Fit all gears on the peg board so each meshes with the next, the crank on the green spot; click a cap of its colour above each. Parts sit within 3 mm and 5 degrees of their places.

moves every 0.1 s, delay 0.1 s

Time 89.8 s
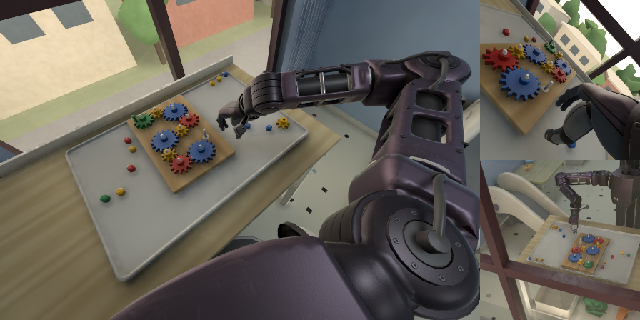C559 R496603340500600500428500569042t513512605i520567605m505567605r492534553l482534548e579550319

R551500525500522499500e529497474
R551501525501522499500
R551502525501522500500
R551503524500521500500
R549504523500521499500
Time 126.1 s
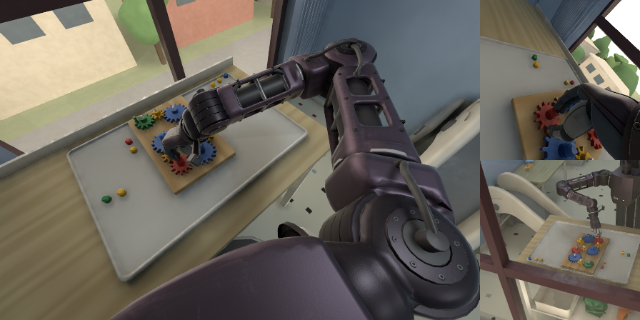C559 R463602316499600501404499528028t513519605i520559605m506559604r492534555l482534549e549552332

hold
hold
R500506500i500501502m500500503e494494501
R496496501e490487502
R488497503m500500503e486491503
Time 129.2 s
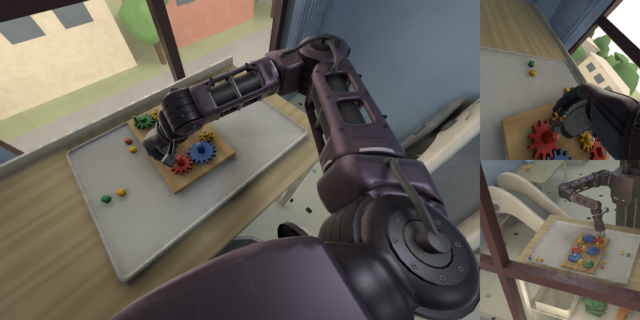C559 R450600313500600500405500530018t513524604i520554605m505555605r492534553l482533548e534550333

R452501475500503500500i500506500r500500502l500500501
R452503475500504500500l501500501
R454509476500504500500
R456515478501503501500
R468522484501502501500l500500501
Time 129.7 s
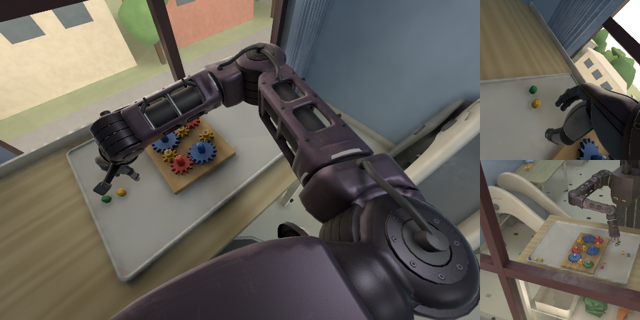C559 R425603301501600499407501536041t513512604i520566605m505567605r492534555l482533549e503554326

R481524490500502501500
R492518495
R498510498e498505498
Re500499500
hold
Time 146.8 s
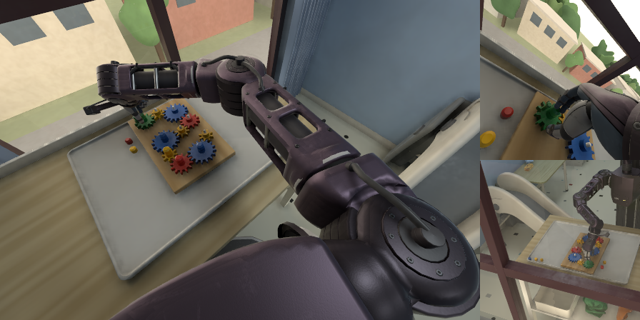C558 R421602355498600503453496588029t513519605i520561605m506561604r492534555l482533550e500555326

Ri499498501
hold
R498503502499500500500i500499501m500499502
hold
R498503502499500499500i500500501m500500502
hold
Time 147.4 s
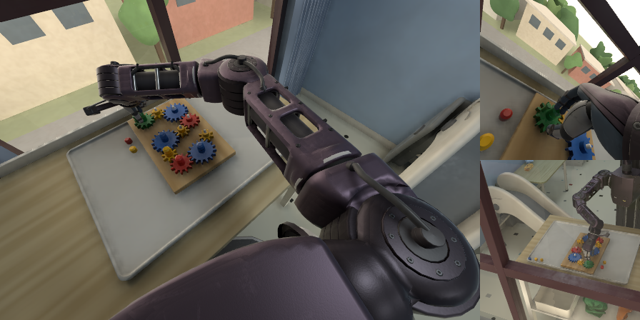C559 R421602355496600505453494588026t513519605i519558605m505558605r492534555l482533550e502555326

R499504499i501503501m501504502
R499504500
R500502499i501503501m501504502
Ri500504500
R499501499i500504500m500505501
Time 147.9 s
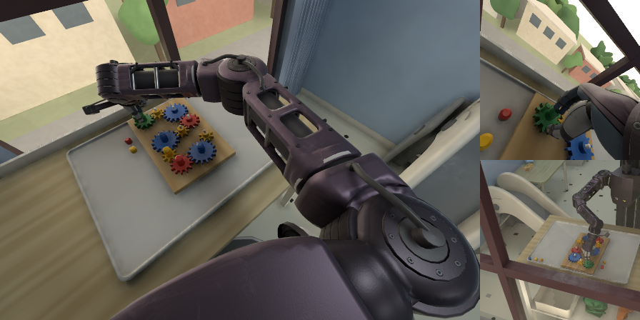C559 R422601355497600504453495588027t513519605i520559606m505558606r492534555l482533550e502555326

R499500500499500499500
R498497502498500499500i500499500m500505501
R496499507497500498500m500504501
R493503512497500498500m500501500
R494505511m500498499
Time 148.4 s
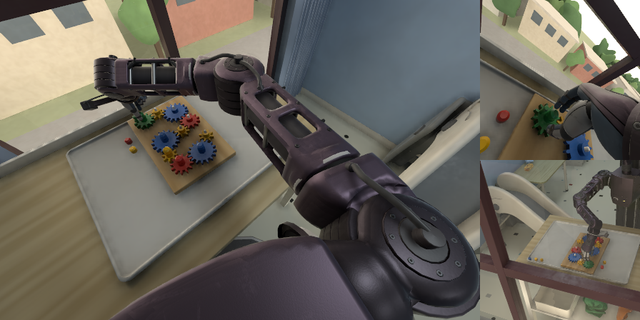C559 R421601357499600501453499588030t513519605i520561606m505563607r492534555l482533550e500554325

R496503505499500500500m500497499
R499500501500500500500
hold
hold
R500506499t499507500i500493500m500494500
R500511499
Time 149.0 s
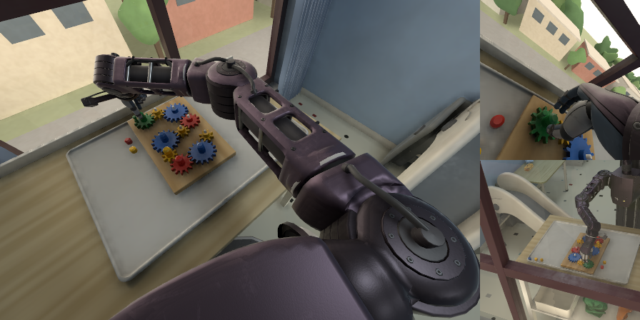C559 R420602359500600499453501589029t513519605i520560606m505560606r492534555l482533550e497555323

R500510499t500506499i500493499m500494499
Rt500504499i500493499m500494499
R500500499t500501500i500494500m500494500
R500497499i499500500
R500495499t501505498i499499499m500500499
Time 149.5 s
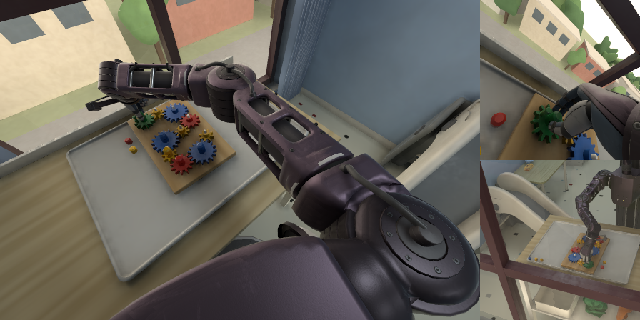C559 R420605359500600499453500589015t512524605i520551606m505552606r492534555l482533550e497557323

R500493498t501507498r500500498l500500498
Rt501508498i500495499m500497498
Rt500507499r500500497
Rl501500498
Rr500500498
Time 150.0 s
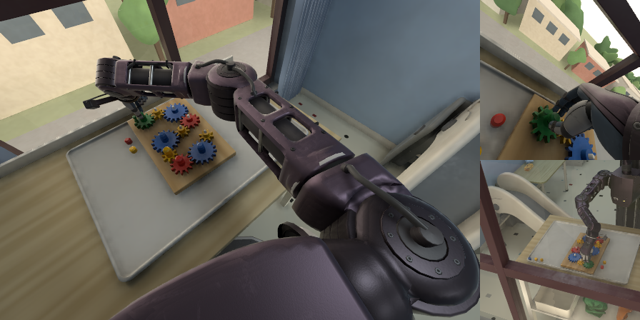C559 R420604359500600499454501589014t513525605i520552606m506552605r492534552l482533547e497556323

hold
R498495497500499500500t500503499i500498499m500498499
R496490494500498500500t500500499i499500500m500500499r500500501l500500501
R492489487500493500500t500498500i500503500m500502500
R487494479500487500500t500493500i500508500m500506500
R484499474500482500500t500486501i500516500m500514501r500500502l500500501e497497499
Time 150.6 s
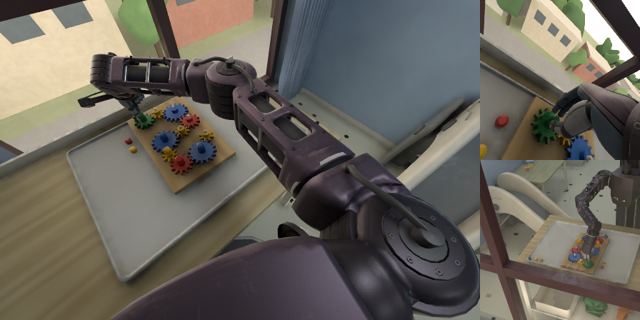C559 R417601356500600499448501585016t512525604i520553606m506553605r492534553l482533548e497555323

R482502471500480500500t500488500i500513500l500500501
R483507473500480500500r500500502l500500501
R485516476500480500500l500500501
R489522482500481500500t500499500r500500501l500500501
R494522490500484500500
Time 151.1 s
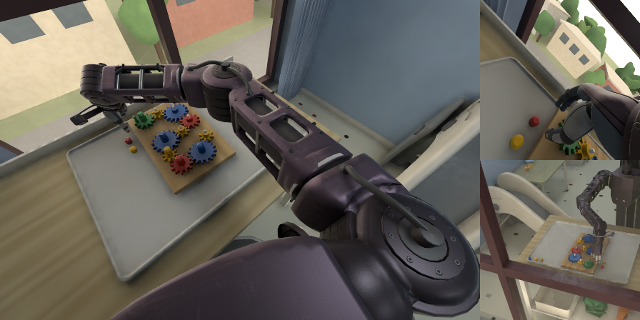C559 R410604345500600499425501566042t512512605i520567606m506566606r492534555l482533549e495556321

R498518496500488500500
R500511498
R500505499
R500501499
hold
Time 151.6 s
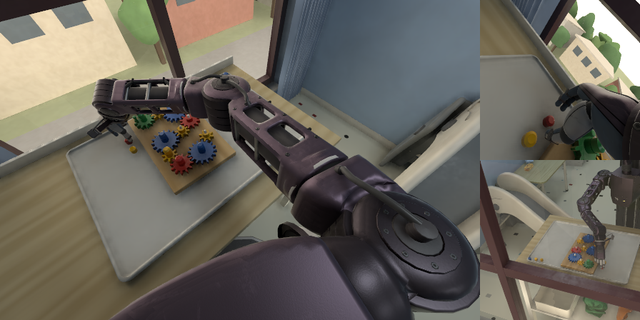C559 R408611342501600499415501552042t512512605i520567606m506566606r492534555l482533549e495561321

hold
R500504499500499500500t500506500i500495500m500494500
R500509499500497500500
R500512499500496500500i500494500m500494500
R501511500500497500500t500505500i500494500m500494500
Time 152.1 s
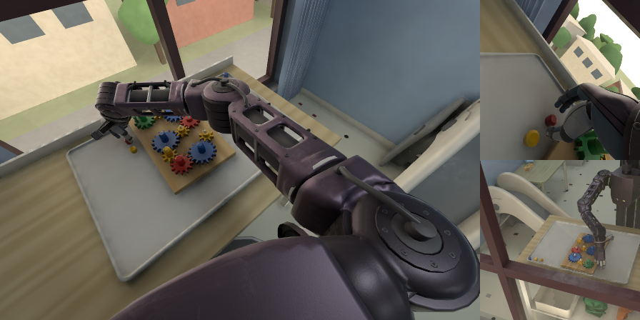C559 R408614342501600499413501550033t512516605i520563606m506561606r492534555l482533549e495562320

R500509499500498500500t500505500i500494500m500494500
R500506499t500505500i500494500m500494500
Rt500505500i500494500m500494500
Rt500505500i500494500m500494500
Rt500505500i500494500m500494500
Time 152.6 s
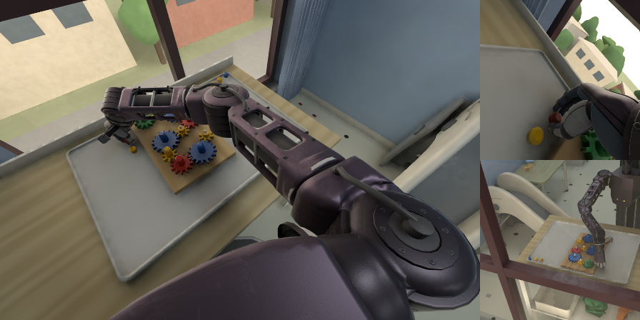C559 R408617342501600499412501548017t513523605i520553606m506552606r492534555l482533549e494565320

Rt500501499i500493499m500499499
Rt500503499i499496499m500497498
R500500499t501509498m499495498
Rt501511498r500500498l501500498
R501492499t501510498
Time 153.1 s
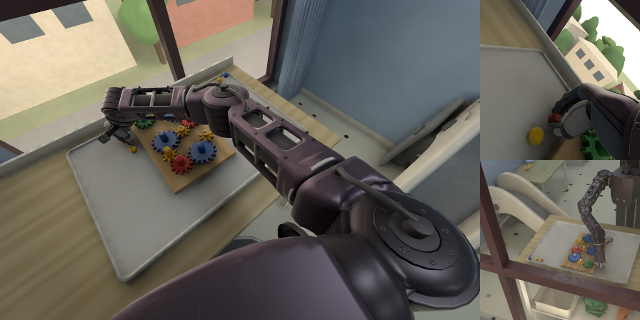C559 R408617342501600499412501548014t512523605i520550606m505550606r492534555l482533549e494565320

R503479500t501508498r500500497
R512467504500501500500i499496499l500500498
R525462508500502500500r500500498e528478518
R539464513500503500500e541479522
R548475516500503500500t500508498r500501498l500501499e548485521
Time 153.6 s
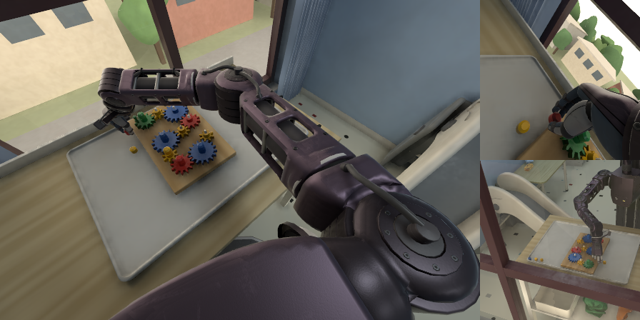C559 R415605344501600500413501550014t513524605i520551606m505550606r492534552l482533546e500560324

R554486518500502500500t500509498l500501499e552490519
R556494519500502500500t500510498i499495498m500495498l500501499
R557498519500502499500r500501498l500500499
R556499519500502499500l500500499
R552500517500502499500l500500499
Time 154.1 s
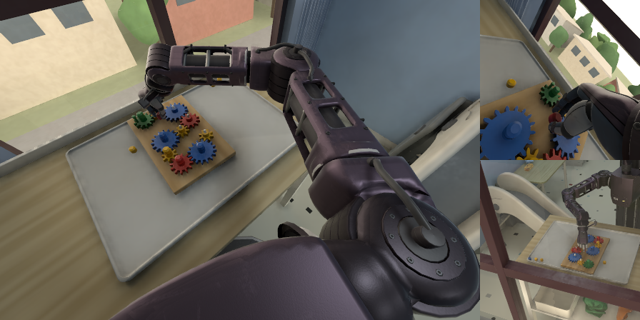C559 R444599355500600500415500553014t512524605i520550605m505550606r492535549l482534545e531554333

R544500515499502500500
R530500510
R515501504500501500500
R503503500
R499503499
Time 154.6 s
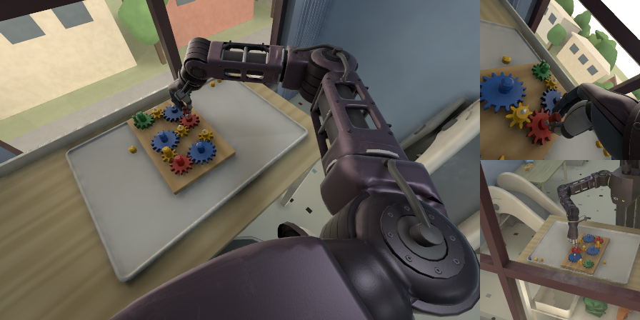C559 R458600359500600500417500555014t512524605i520550605m505550606r492535549l482534544e543555332

R499502499500500499500
hold
hold
hold
R500502499
R500505498
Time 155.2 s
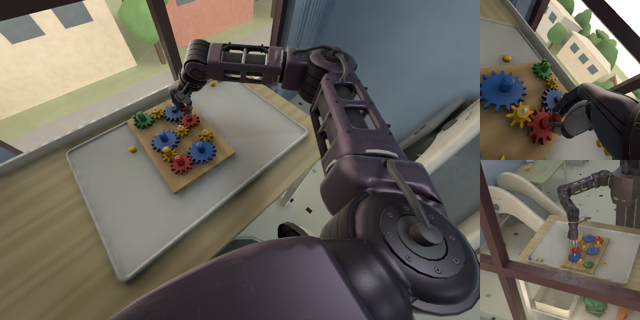C559 R458600359501600499417501555014t512524605i520550605m505550606r492535549l482534544e543555332

R500508498
R500508499
R500508499e500500500
R500507499
Rt501509498i500497499
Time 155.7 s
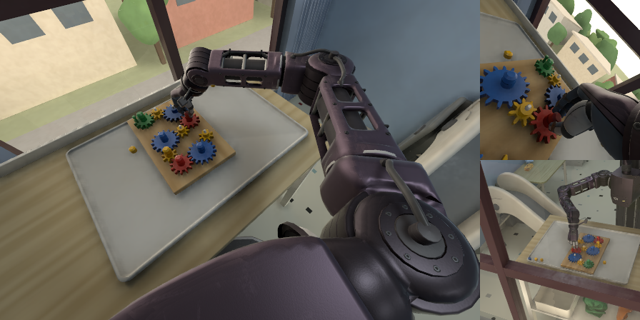C559 R458604359501600499417501555014t512524605i520550605m505550606r492535549l482534544e543557332

Rt501508498m500496498
Rr500500501
Rt501509497
Rt501510497i499496499m500495498r499500500
Rt500505499i500498499m500498499
Rt500500501i500499500m500499500r500500499
R500499499t500497500i500502500m500502500
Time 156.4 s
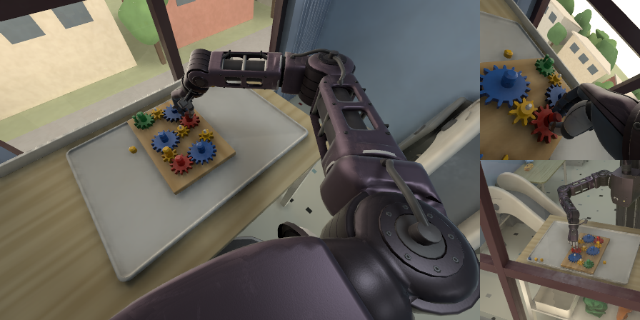C559 R458605359501600499417501555014t512524605i520550605m505550606r491535549l482534544e543557332

R501499498t500496500i500505500m500504500
R502494497t500493499i500510499m500510499r500500502l500500501
R502484497t500496500i500508500r500498503l500500502
R505481495t501499500m500505500l500500503
R510488491m500501500r500498503
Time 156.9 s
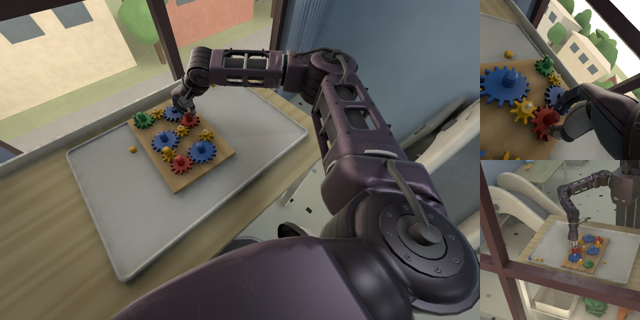C559 R459601359501600499417501555030t512517605i520559605m505560605r492534551l482534545e544555332

R512499491r500500502l501498503
R507506494i499500500r500500502
R503514497l500500501
R502521497r500500501l500500501
R503524497r500500501l500500501
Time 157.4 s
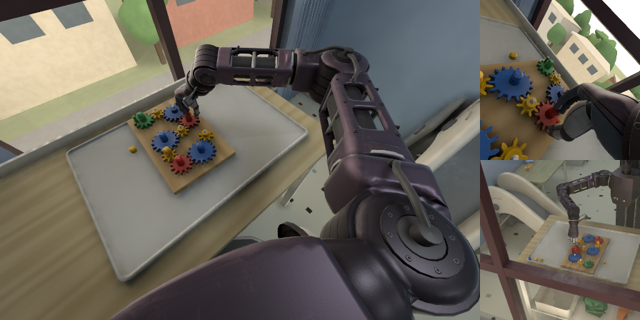C559 R462601356499600500417499555028t513518605i520560605m505559605r492533554l482533549e548556332

R503523497
R503523498i501499501r500501501
Rm501500502
hold
R502520499i501499502
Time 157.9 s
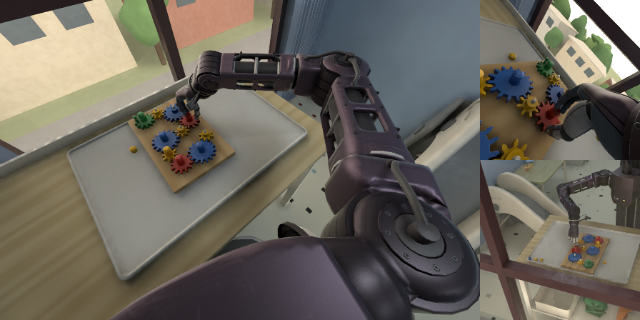C558 R462602357496600503417496555029t513518605i520560604m505560604r492534555l482533550e549557333

R499508500
R496497502m500500503
R489498506i500499501
R485502509
R489503506i500500499
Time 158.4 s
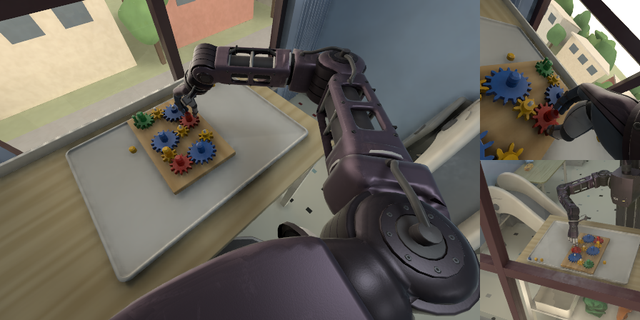C559 R460601358500600500417500555028t513518605i520559606m506559607r492534555l482533550e547556332

Ri500500499m500500499
R499499499m500500498
hold
hold
R499506499t500506500i500495500m500495500
R500511499
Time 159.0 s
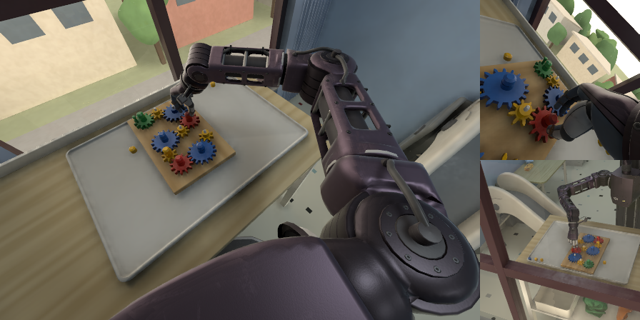C559 R458602359501600499417501555028t513518605i520559605m505559605r492534555l482533550e543556332

R500510499t500506500i500495500m500495500
Rt500506500i500494500m500495500
R499499499t500506500i500494500m500495500
R499496499t500500499i500496500m500495500
R499494499t500505498i499497499m500498499
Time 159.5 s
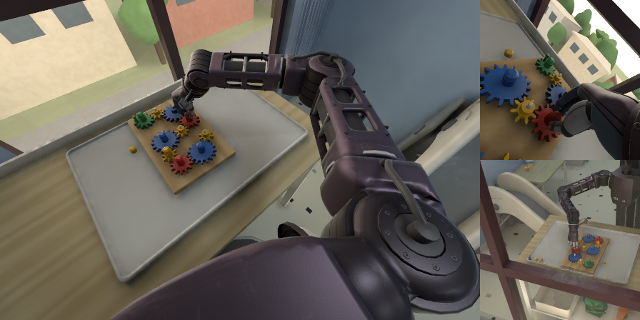C559 R458605359501600499417501555015t513525606i521552606m506552606r492534555l482533550e543558332

R500493499t500508498r500500499l500500499e502494500
R500494498r500500498l500500498e502495500
Re502495500
Ri499496499m500497499r500500498l501500498
Rt501504499i499496499r500500498l500501498
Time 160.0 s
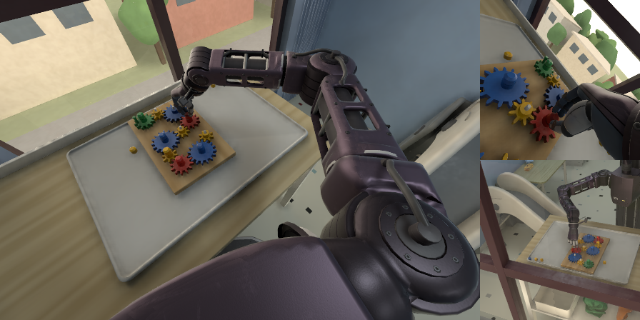C559 R458603359501600500417501555011t512528605i520552606m506552605r492534553l482533548e543556332

hold
hold
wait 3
R496494496t501502500i500499500m500499500
R490487493t501500500i500499500m500499500
R474487484t500497500i500503500m500502500
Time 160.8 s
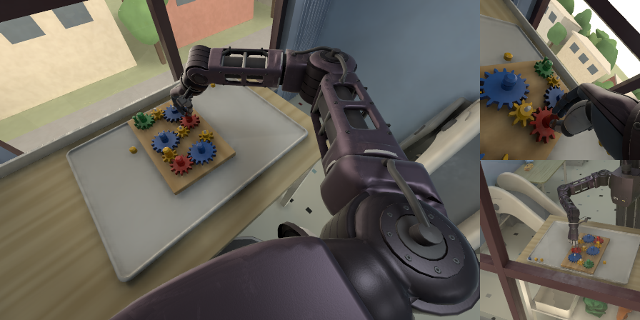C559 R456601358501600499417501555009t513529605i520550605m506550605r492534552l482534546e542555332

R460492476500499500500t500488500i500513500m500512500r500500502l500500501
R451496470t500484500i500516500m500516500
R450498469501499500500i500513500r500500503
R449500468l501499503e454498494
R449503469500499501500
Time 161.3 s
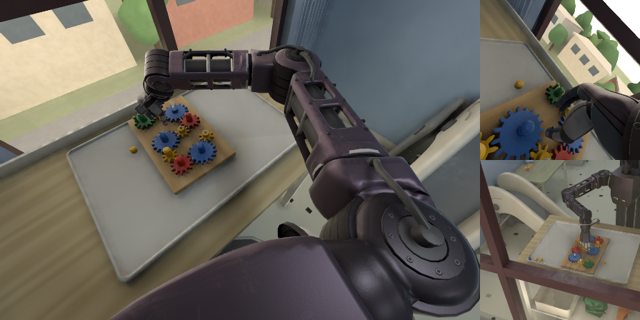C559 R437599346501600500416501554040t513513605i520565606m506566605r492534554l482534547e526555332

R451510470500498501500r500500501
R455518472l500500501
R467526478
R480528487
R492521494
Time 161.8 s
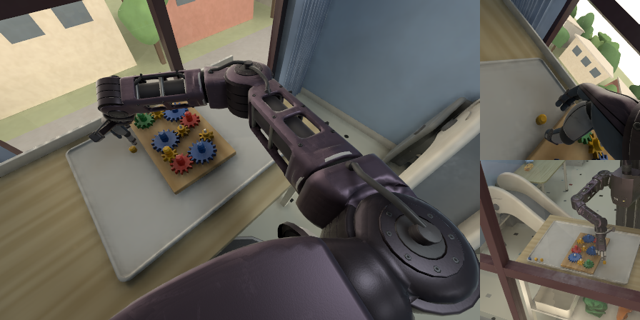C559 R416608334500600499415501553043t513511605i520567605m506567605r492534555l482533550e503560326

R497510498
R500502499
hold
R500500499
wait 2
R501504499t500505500i500495500m500495500
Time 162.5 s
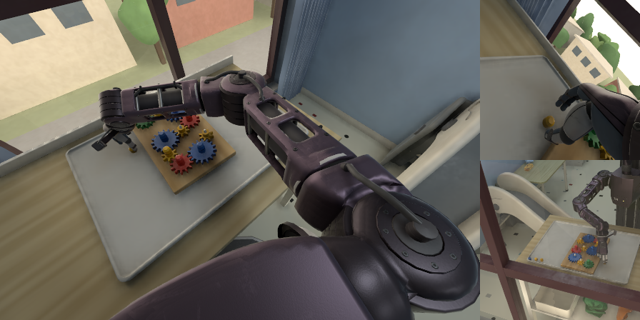C559 R415611333500600500415500553043t513511605i520567605m506567605r492534555l482533550e502562325

R501509499
R501512499t500505500i500495500m500495500
R500512499t500505500i500494500m500495500
R500509499t500504500i500494500m500495500
R500506499t500504500i500494500m500495500
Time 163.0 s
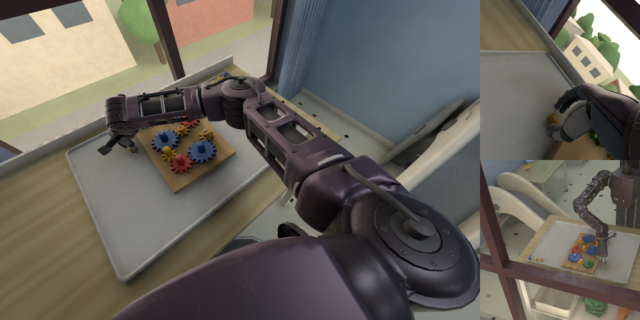C559 R415616333500600499415500553029t513518605i520559606m506560605r492534555l482533550e503564324

Rt500505500i500494500m500495500
R500501499t500505500i500494500m500495500
Rt500505500i500494500m500495500
Rt500505500i500494500m500495500
Rt500501500i500499500m500495500
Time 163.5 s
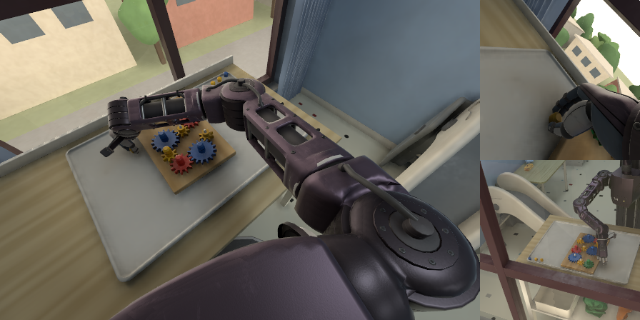C559 R415617333500600500415500553016t513523605i520551606m506553605r492534555l482533550e502565324

Rt500504499i500497499m500498499
Rt501510497i499496498m499497498r500500498l500500498
Rt501509497m499498498
Rt501509498i499495499m500496499r500500497
R500499499t500508498l501500498
